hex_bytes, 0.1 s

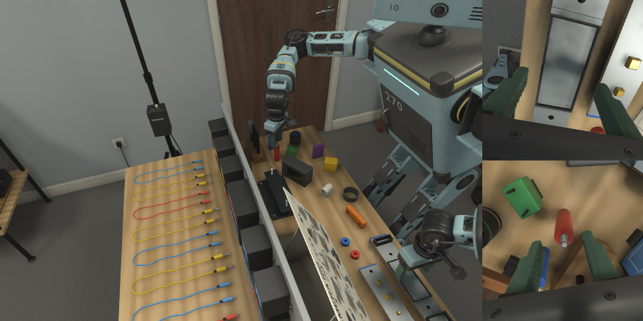R 71 832 1004, 0 100 0, -57 0 -82, 44. L 408 869 427, -1 100 0, -97 -1 -25, 76. Base. Camera 937, -6 68 73, 100 9 0

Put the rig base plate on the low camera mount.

80080080080080080099C8027FF82C8008008004F2800800800
